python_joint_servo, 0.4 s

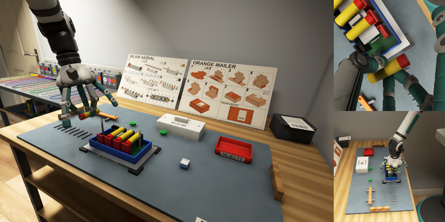R joints -18 39 102 -20 49 -46, 563 94 125, -4 -28 -96, 21 94 -28, 14, tips 0 -18 147, 89 -29 146, 8 11 145, -9 10 145, -89 -29 146. Torso joints 796. Base. Camera 166 -254 338, 90 21 -38, 25 -97 5
arm.servo_j([-0.306, 0.673, 1.779, -0.343, 0.848, -0.801])
arm.gripper.move(0.014)
arm.move_thumb(0.000, -0.018, 0.147)
arm.move_index(0.089, -0.029, 0.146)
arm.move_middle(0.008, 0.011, 0.145)
arm.move_ring(-0.009, 0.010, 0.145)
arm.move_little(-0.089, -0.029, 0.146)
torso.move(0.796)
base.move(0.000, 0.000, 0.000)

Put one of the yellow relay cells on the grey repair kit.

arm.servo_j([-0.318, 0.763, 1.845, -0.070, 0.514, -0.972])
arm.gripper.move(0.000)
arm.move_thumb(0.000, -0.002, 0.138)
arm.move_index(0.089, -0.029, 0.145)
arm.move_middle(0.012, 0.002, 0.142)
arm.move_ring(-0.011, 0.001, 0.142)
